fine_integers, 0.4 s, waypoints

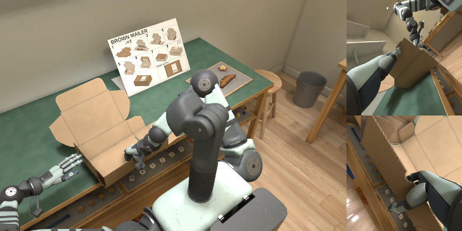R 412 11 815, -4 0 -100, 95 30 -4, 71, tips 12 -3 104, 17 81 105, 3 81 104, -10 76 102. L 452 250 874, 7 -62 -78, -10 78 -62, 26, tips 47 -87 63, 23 -121 81, 3 -130 85, -15 -122 81. Base. Camera -223 311 1753, 57 -44 -70, -61 -79 1
41228,1137,81536,-18440,-25040,356,7122,1225,-293,10408,1693,8066,10540,304,8111,10391,-1011,7567,10243,45151,24997,87432,-1835,29287,-10204,2571,4668,-8692,6259,2282,-12083,8099,285,-12962,8482,-1476,-12152,8136,0,0,0

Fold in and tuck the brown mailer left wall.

40892,975,80269,-18229,-24807,1036,7068,1221,-261,10413,1793,8079,10559,315,8034,10505,-1015,7546,10243,45212,24977,87341,-1826,29316,-10200,4849,6987,-4465,8265,1925,-11413,8716,324,-12295,8945,-1326,-11902,8436,6,4,1
